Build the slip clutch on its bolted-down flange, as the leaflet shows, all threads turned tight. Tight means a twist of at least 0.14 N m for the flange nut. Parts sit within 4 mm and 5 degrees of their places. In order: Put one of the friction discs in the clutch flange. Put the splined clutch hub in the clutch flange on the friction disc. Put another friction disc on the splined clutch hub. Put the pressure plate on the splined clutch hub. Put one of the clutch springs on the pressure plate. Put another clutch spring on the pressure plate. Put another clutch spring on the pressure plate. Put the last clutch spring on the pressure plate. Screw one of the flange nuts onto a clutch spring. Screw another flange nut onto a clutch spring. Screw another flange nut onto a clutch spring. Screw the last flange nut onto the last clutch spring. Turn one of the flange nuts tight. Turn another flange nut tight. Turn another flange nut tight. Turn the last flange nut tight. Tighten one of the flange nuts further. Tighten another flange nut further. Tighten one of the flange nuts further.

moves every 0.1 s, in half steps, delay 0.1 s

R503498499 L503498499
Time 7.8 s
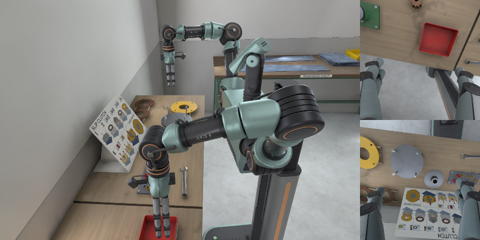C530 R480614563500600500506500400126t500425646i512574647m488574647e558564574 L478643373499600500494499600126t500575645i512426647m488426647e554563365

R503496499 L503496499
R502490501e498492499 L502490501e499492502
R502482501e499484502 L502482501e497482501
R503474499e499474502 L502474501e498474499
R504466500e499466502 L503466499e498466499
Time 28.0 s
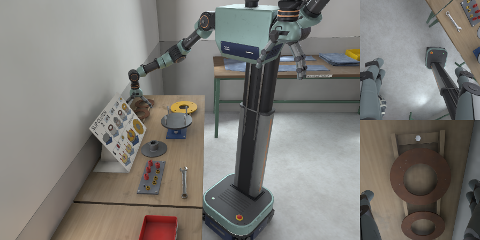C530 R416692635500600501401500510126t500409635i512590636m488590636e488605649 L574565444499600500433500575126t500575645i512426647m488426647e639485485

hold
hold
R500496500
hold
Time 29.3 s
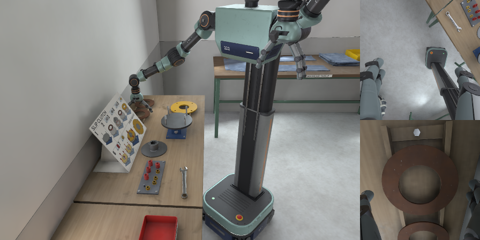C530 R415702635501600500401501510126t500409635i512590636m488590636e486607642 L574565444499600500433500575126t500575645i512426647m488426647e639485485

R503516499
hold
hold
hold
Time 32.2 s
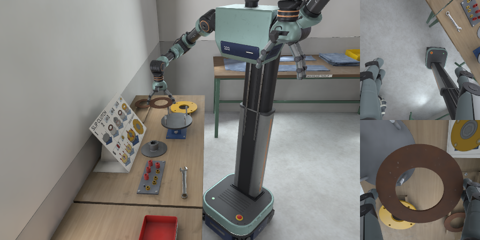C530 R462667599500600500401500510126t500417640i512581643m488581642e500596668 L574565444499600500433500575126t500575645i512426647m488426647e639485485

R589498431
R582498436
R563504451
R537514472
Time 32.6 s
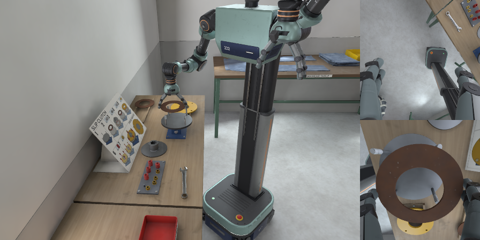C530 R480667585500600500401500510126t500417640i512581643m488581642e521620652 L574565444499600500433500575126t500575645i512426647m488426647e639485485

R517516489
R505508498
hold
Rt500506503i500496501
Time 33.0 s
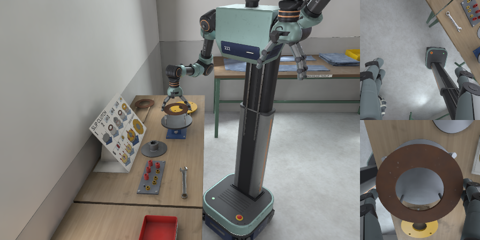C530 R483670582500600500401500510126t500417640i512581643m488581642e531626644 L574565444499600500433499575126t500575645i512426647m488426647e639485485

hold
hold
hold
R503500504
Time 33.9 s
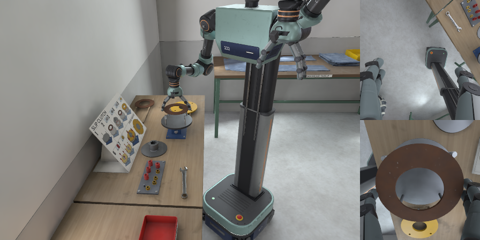C530 R483670582500600500401500510126t500417640i512581642m488581642e531626644 L574565444499600500433499575126t500575645i512426647m488426647e639485485

R499512502
R499518502
R501522503
R502532501
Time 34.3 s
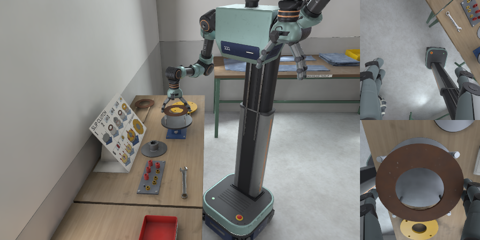C530 R483673582501600500401501510126t500417640i512581642m488581642e532626644 L574565444499600500433499575126t500575645i512426647m488426647e639485485

R501542503
R502548501
R502546501
R502536501
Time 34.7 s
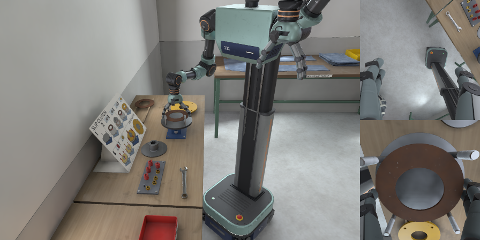C530 R483682582501600500401501510126t500417640i512581642m488581642e535627641 L574565444499600500433499575126t500575645i512426647m488426647e639485485

R501522503
R501508503
hold
hold
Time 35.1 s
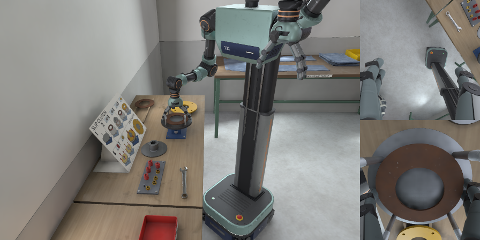C530 R483687582500600500401500510126t500417640i512581642m488581642e537628640 L574565444499600500433499575126t500575645i512426647m488426647e639485485

Rt500503502i500498501m500498501
R499500502500502500500t500499500i500499500m500499500
Rt500499499i500502499m500502499
Rt500498498i500503498m500503498
Rt500496497i500505497m500505497
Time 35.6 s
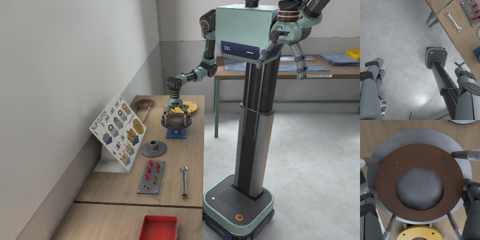C530 R483687582500600500401500511126t500415640i512582642m488582642e537628640 L574565444499600500433499575126t500575645i512426647m488426647e639485485

R502496501t500495496i500506496m500507495
R502486501t500496497
R502470501t500497498i500504497
R501448503
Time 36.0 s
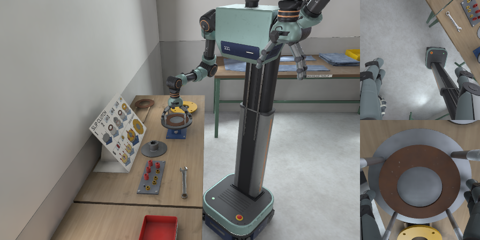C530 R483686582500600500401500511126t500411636i512587638m488588638e537628640 L574565444499600500433499575126t500575645i512426647m488426647e639485485

R501432503
R501428503
R501430503
R501442503
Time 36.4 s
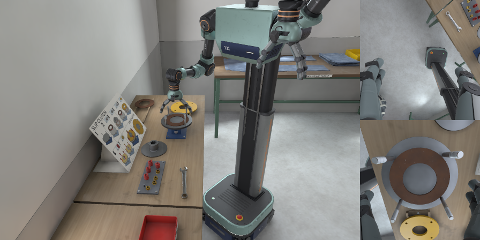C530 R483673582500600500401500511126t500409635i512590636m488589637e532626643 L574565444499600500433499575126t500575645i512426647m488426647e639485485

R502460501
R502482501
hold
hold
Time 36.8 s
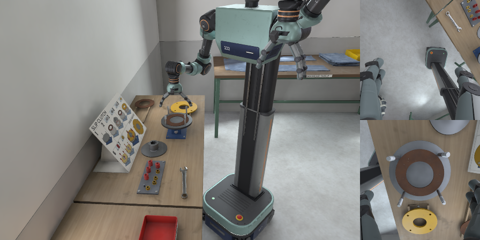C530 R483664582500600500401500511126t500409635i512590636m488589637e528625645 L574565444499600500433499575126t500575645i512426647m488426647e639485485

hold
hold
R499498502
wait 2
R501500503
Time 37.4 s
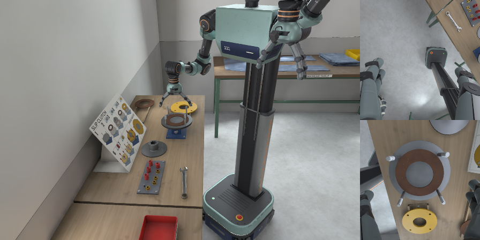C530 R483664582500600500401500511126t500409635i512590636m488589637e527625645 L574565444499600500433499575126t500575645i512426647m488426647e639485485

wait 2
Rt500501501i500499501
Rt500504503i500496503m500496503
Rt500510507i500490507m500490507
Rt500513509i500487509m500486509
Rt500512508i500488508m500488508
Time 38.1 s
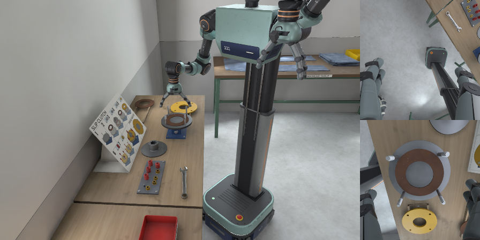C530 R483664582500600500401500511126t500415640i512584640m488584641e527625645 L574565444499600500433499575126t500575645i512426647m488426647e639485485

Rt500508504
Rm500496502
hold
Ri500499500
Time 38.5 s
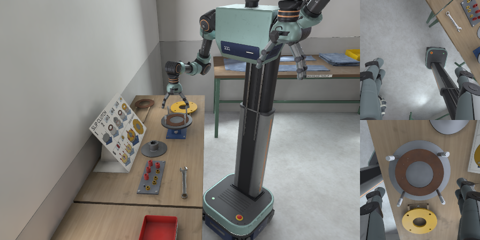C530 R483664582500600500401500511126t500425645i512575647m488574647e527625645 L574565444499600500433499575126t500575645i512426647m488426647e639485485

R493498496t500508500i500491500m500492500
R479500489t500512500i500488500m500488500
R456502477t500511500i500489500m500489500
R432502461t500509499i500490499m500490499
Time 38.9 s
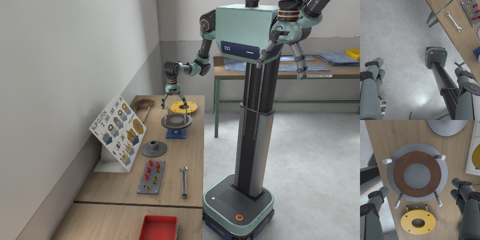C530 R480664580500600500401500511113t500435646i512564647m488564647e526626643 L574565444499600500433499575126t500575645i512426647m488426647e639485485

R417502444t500507500i500490500m500489500
R412504426t500506500i500490500m500489500
R419504409t500506500i500489500m500488500
R433506398t500506500i500491500m500496500
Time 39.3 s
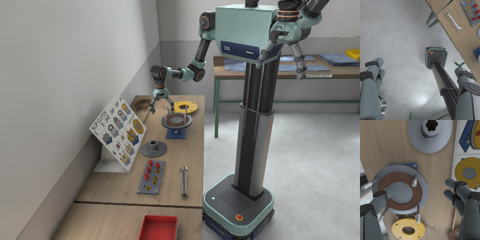C530 R462666567501600500401501511092t500443646i512553647m488552647e516629625 L574565444499600500433500575126t500575645i512426647m488426647e639485485

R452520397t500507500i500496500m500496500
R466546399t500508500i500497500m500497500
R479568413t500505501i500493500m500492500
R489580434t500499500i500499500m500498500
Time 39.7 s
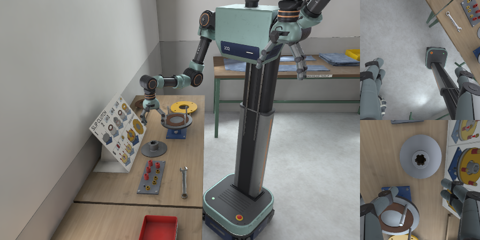C530 R452673545501600501401501511078t500451646i512546647m488546647e510627599 L574566444499600500433499575126t500575645i512426647m488426647e639485485

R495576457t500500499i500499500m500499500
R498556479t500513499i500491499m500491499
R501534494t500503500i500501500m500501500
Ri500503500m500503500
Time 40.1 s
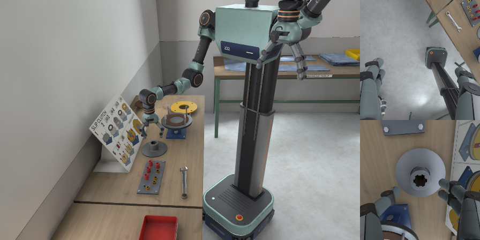C530 R450687536501600501401501511065t500457645i512540647m488540646e510624589 L574566444499600500433499575126t500575645i512426647m488426647e640485485

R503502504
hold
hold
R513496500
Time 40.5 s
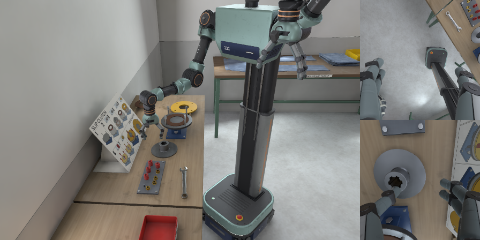C530 R451688536500600500401500511073t500454646i512545647m488545647e510624589 L574565444499600500433499575126t500575645i512426647m488426647e640485485

R532494499
R554490496
R564488493
R550498494
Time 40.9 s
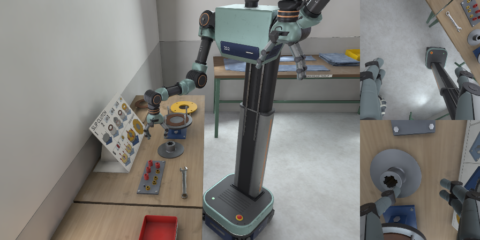C530 R458686535500600500401500511073t500454646i512545647m488545647e516626589 L574565444499600500433499575126t500575645i512426647m488426647e639485485

R530510498
R511510501
hold
hold
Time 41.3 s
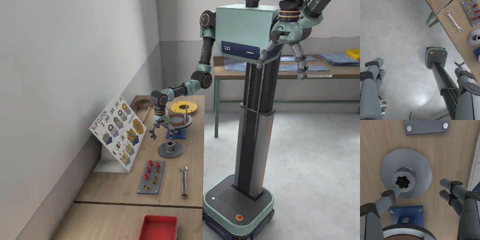C530 R464688534500600500401500511074t500454646i512545647m488545647e522627589 L574565444499600500433499575126t500575645i512426647m488426647e639485485

hold
hold
hold
hold
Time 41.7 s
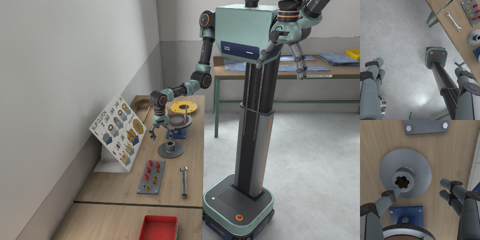C530 R464688534500600500401500511074t500454646i512545647m488545647e522627589 L574565444499600500433499575126t500575645i512426647m488426647e639485485

R501498503
R501498503
hold
hold
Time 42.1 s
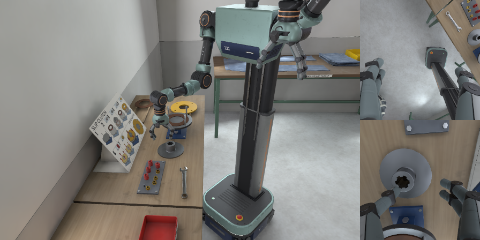C530 R464688534500600500401500511074t500454646i512545647m488545647e522627589 L574565444499600500433499575126t500575645i512426647m488426647e639485485

hold
R501482503
R500460504
R495434509
R491414518
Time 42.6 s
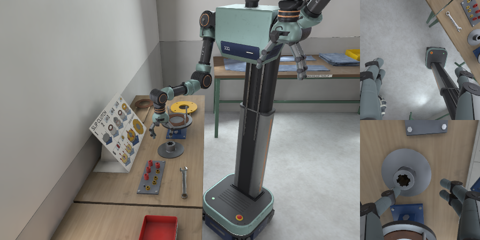C530 R464684534500600500401500511074t500454646i512545647m488545647e522628589 L574565444499600500433499575126t500575645i512426647m488426647e639485485

R476414542
R462428570
R462456600
R474478617
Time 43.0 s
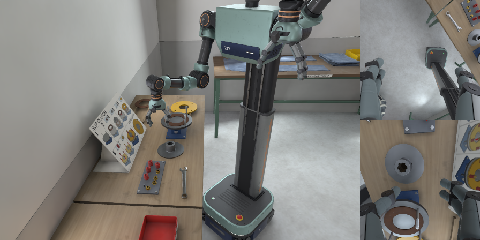C530 R460667542500600500401500511074t500454646i512545647m488545647e517628594 L574566444499600500433499575126t500575645i512426647m488426647e639485485

R502488623
R530488617
R554488600
R562490577
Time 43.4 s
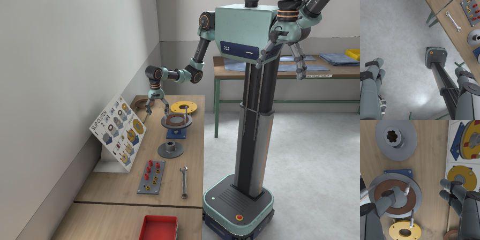C530 R459664567500600500401500511074t500454646i512545647m488545647e512628622 L574565444499600500433499575126t500575645i512426647m488426647e639485485

R552494552
R535496532
R517498515
hold
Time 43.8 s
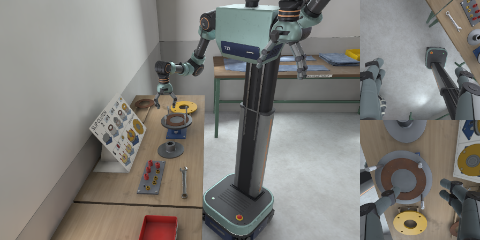C530 R470662579500600500401500511074t500454646i512545647m488545647e515624641 L574565444499600500433499575126t500575645i512426647m488426647e639485485

hold
hold
B499500501
R504498502 B495496511
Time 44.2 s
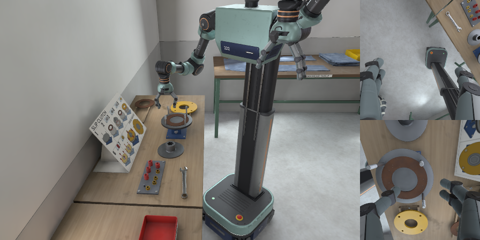C530 R470662579500600500401500511074t500454646i512545647m488545647e515624642 L574565444499600500433499575126t500575645i512426647m488426647e639485485

B487489528
B479482545
B476480551
B478482547
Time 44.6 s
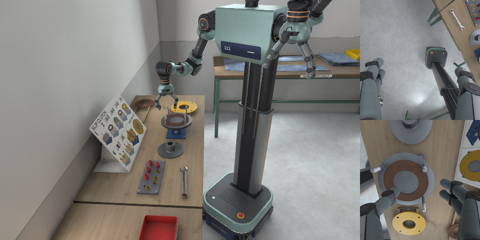C530 R471662575500600501400500504074t500454646i512545647m488545647e512624642 L585566448500600501428499569126t500575645i512426647m488426647e647485495

B484487534
hold
hold
hold
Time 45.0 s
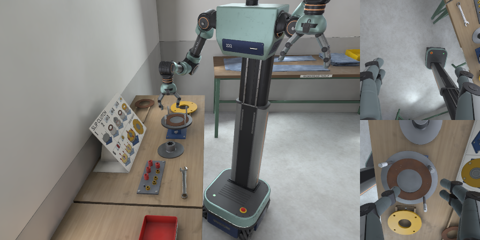C530 R474662576500600499400500493074t500454646i512545647m488545647e507624643 L601564462499600499421500562126t500575645i512426647m488426647e656485510

hold
hold
hold
hold
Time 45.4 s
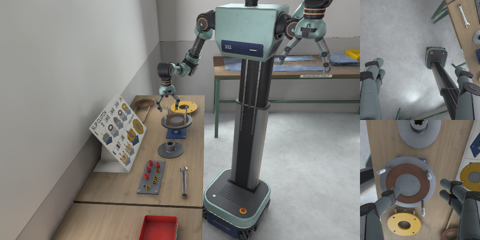C530 R473663572500600501400500494074t500454646i512545647m488545647e507624642 L598566456500600501422499562126t500575645i512426647m488426647e656485509

hold
hold
hold
R491500486
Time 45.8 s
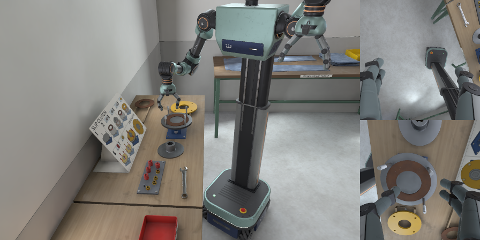C530 R474662574500600500400500494074t500454646i512545647m488545647e507624642 L599565459499600500422500562126t500575645i512426647m488426647e656485510

R481502477
R466504458 L505496507
R455506439
R458508415
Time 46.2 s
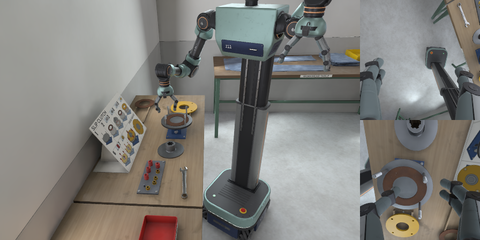C530 R469663568500600500400500494074t500454646i512545647m488545647e507626635 L599565458499600500422499562126t500575645i512426647m488426647e656485510

R470512397
R500512390
R530516394
R547538416
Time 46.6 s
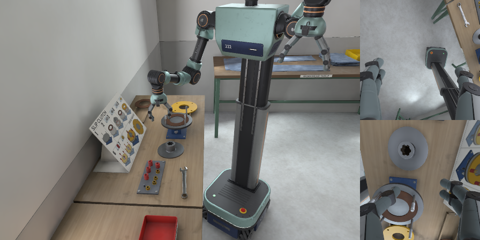C530 R463666548501600500400501494074t500454646i512545647m488545647e509628608 L599565458499600500422500562126t500575645i512426647m488426647e656485510

R548564441
R538580466
R526582480
R514564491
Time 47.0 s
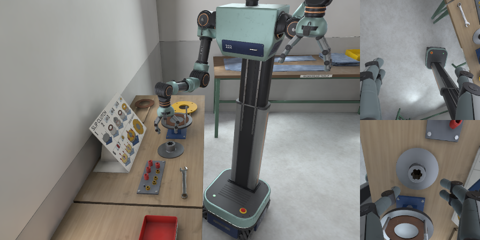C530 R472678533500600501400500494074t500454646i512545647m488545647e520628595 L600565458499600500422499562126t500575645i512426647m488426647e657485510

R504542497
R500520500
hold
hold
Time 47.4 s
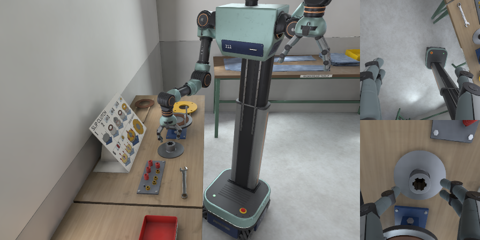C530 R474688531500600501400500494074t500454646i512545647m488545647e522628595 L599565458499600500422499562126t500575645i512426647m488426647e657485510

hold
R502512505t500504500i500496500m500496500
R501530507t500505500i500495500m500495500
R498546508m500495500
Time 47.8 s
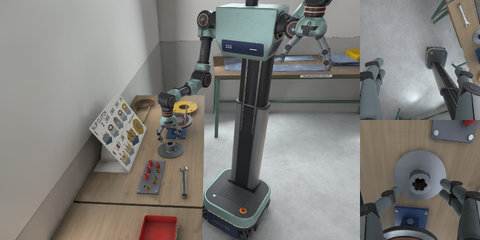C530 R474689532500600500400500494073t500455646i512544647m488544647e522628595 L599565458499600500422499562126t500575645i512426647m488426647e657485510

R499554506t500505500i500495500m500495500
R500546504t500505500i500495500m500495500
R501534503t500505500i500495500m500495500
R501518503t500505500i500495500m500495500
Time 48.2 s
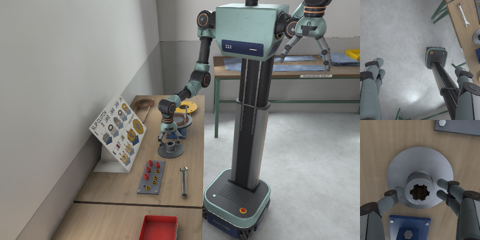C530 R474700532500600500400500494060t500461646i512538647m488538647e521628595 L599565458499600500422499562126t500575645i512426647m488426647e657485510

Rt500505500i500495500m500495500
Rt500505500i500495500m500495500
Rt500501500i500495500m500495500
Ri500495500m500495500
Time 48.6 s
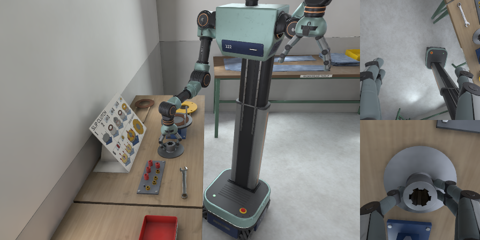C530 R474702532500600500400500494050t500466646i512533647m488533647e521628595 L599565458499600500422499562126t500575645i512426647m488426647e657485510

Rt500508498i500495499m500495499
Rt500522493i500486496m500486496
R501496503t500535487i500476493m500477493
R499482502t500537485i500474491m500474491
R498460504i500473491m500473491
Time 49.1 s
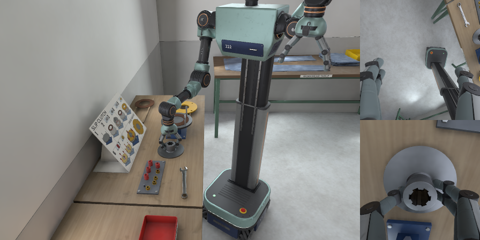C530 R474702532500600500400500494046t500467645i512530647m488530646e521628595 L599565458499600500422499562126t500575645i512426647m488426647e657485510

R492426503i500472491
R486392506
R475380514
R464384522
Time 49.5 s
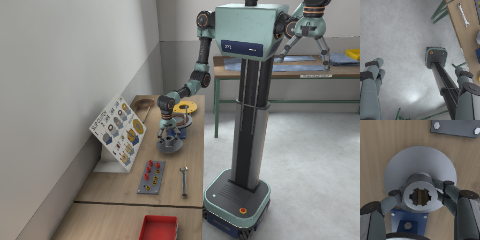C530 R473690533500600500400500494045t500468645i512530647m488530646e521629597 L599565458499600500422499562126t500575645i512426647m488426647e657486510

R451392529
R440398534
R430420545
R420438555
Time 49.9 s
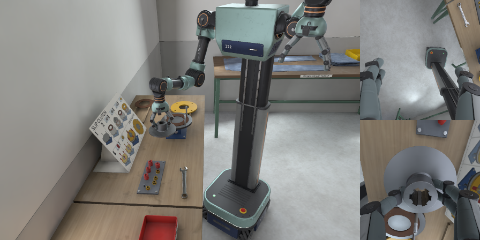C530 R463669538500600500400500494045t500468645i512530647m488530646e511627600 L599565458499600500422499562126t500575645i512426647m488426647e657486510

R421464567
R421480579
R437490591
R461490597
